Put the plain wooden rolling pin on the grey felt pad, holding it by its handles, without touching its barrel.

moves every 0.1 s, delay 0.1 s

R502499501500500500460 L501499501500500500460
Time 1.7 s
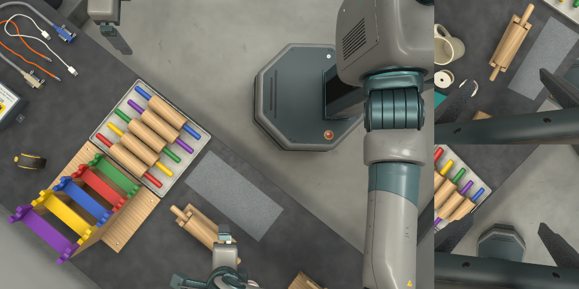C587 R449676336500600500504500600128e510622394 L505689195500600500503500600128e583649175

R505502494498501500460 L503501501499501501460
R511506483494502501460 L505503500497503502460
R519513467489503501461 L509507499494506503460
R525518453485505502500 L512511498492508504500e509523495
R529521444482506502500 L514513498491510505500e512529494
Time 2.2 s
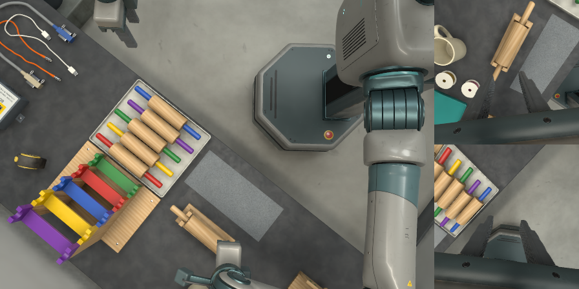C587 R452679329499600493506507600049e510622396 L506691194498600496507504600047e584651175

R531523439481506502500 L514515498491511505500e514531494
R531524437480506501500 L514515497490511505500
R530524437479506501500 L514515497490511505500
R528524437479506501500e492519501 L514515497490511505500
R526524436479506502500e493519498 L513516497490511505500
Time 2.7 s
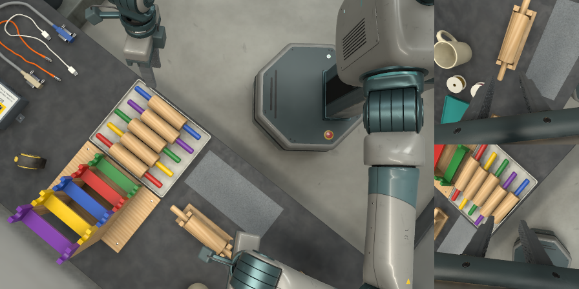C587 R464689302494594467514534593049e507629401 L512698193488598483522519596047e591664172

R525525435479506502500e493520492 L513516497490511505500
R524525435479506502500 L512516497490511506500e520525499
R522526435479506501500 L512516497490511506500e523524500
R520525435479506502500 L511516497490511505500
R517526435479506502500 L511517496490511505500
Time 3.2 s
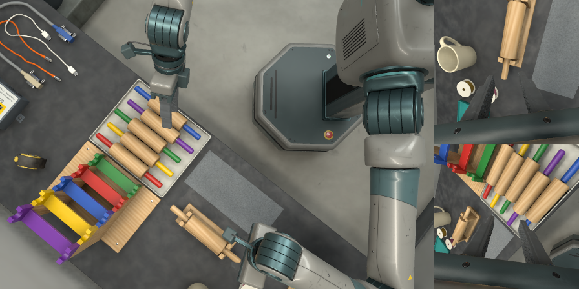C587 R472700276488582443520558579049e505636396 L516705191477593472534534588047e600675172

R515526434479507502500 L509517496490511505500
R511527435480507502500 L508518495490511506500e526521504
R509527435480506502500 L507518495490511506500
R507528435480506502500 L506518494490511506500
R504528436479506502500 L503517494490511506500
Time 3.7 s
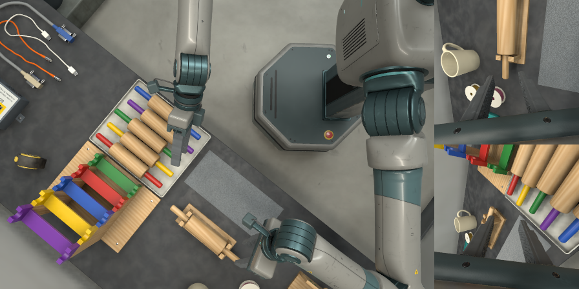C587 R475711250479563425525577559049e504645382 L519712189465587464544549576047e611684173

R500527438480506502500 L500517494491510505500
R496525443481505502500 L498516494491509505500
R492522452484505502500 L497514494492508504500
R491518461486505502500 L497510495494507504500
R493513474490504502500 L497506497496505503500
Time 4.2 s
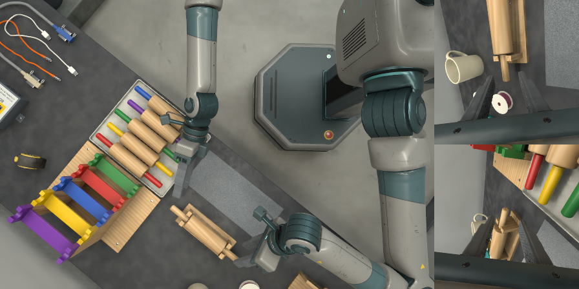C587 R474721228473544414526589538049e504675369 L518719186455580460549560564047e620690175

R495507486
hold
L501499501499501500500
hold
hold
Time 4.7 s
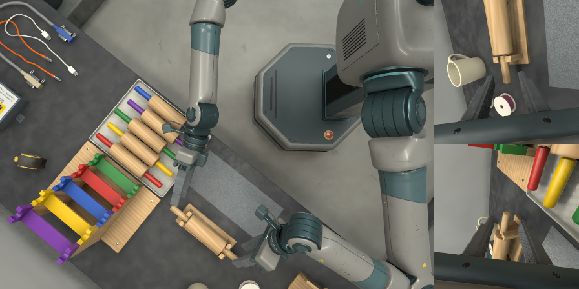C587 R472723225471539413526591532049e505683367 L517720185453578459550562561047e621691176

R501499501
hold
hold
R502498501 L501498501
R502497502
L501497501
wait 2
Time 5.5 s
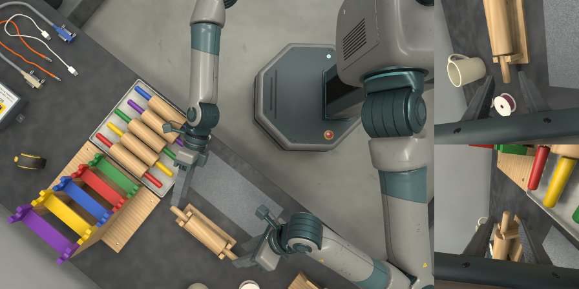C587 R473723225471539413526591532049e505684367 L517720185453578459550562561047e621691176

hold
R501499499 L500500500
R498502491 L496506497e499502500
R495506483 L491514492e498502500
R493508478 L489518490e498501500
R493508478 L489519489e497500500
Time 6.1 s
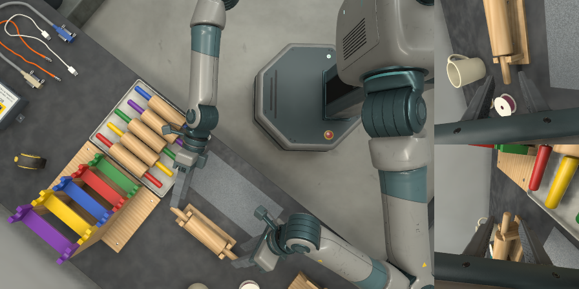C587 R471724222471539413526591532049e507683362 L515722184453578459550562561047e621691176

R495506482 L491514492
R497504488 L493510494
R499501493
hold
L500500501
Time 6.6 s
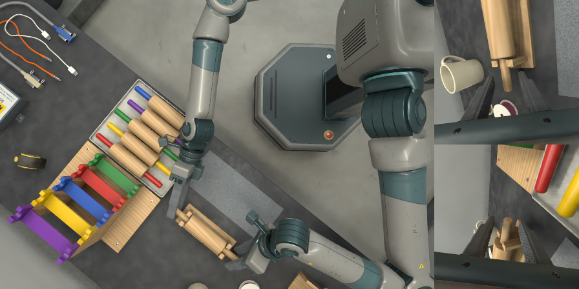C587 R469727215471539413526591532049e509681355 L512728181453578459550562561047e620691175

R501499501
L501499501
hold
hold
R501499501500500500460 L501499501500500500460
R501499501500500500460 L501499501500500500460
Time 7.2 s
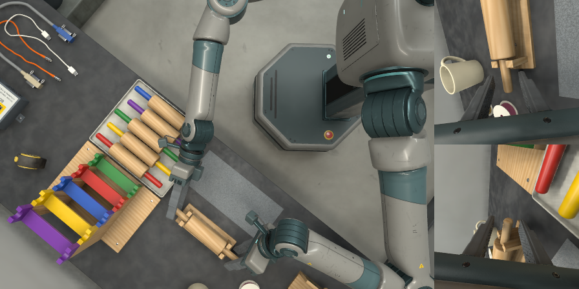C587 R469727215471539413526591532049e510681355 L512728181453578459550562561047e620691175

R501498501500500500463 L501499501500500500464
hold
R502496501 L501496501
R502489501 L501488501
R502479501 L501478501
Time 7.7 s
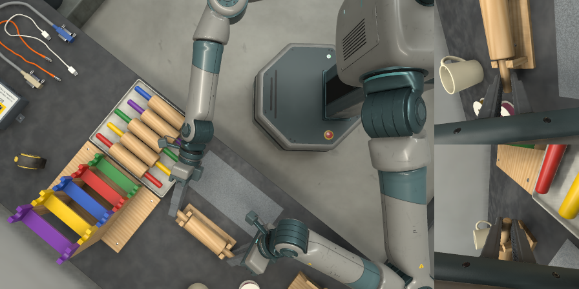C587 R469727215471540413526591533017e510681354 L512728181453578459550561561017e620691175

R502468502 L501467501e491495498
R502463502 L501463501e488495498
R502470501 L501470501
hold
R502493501
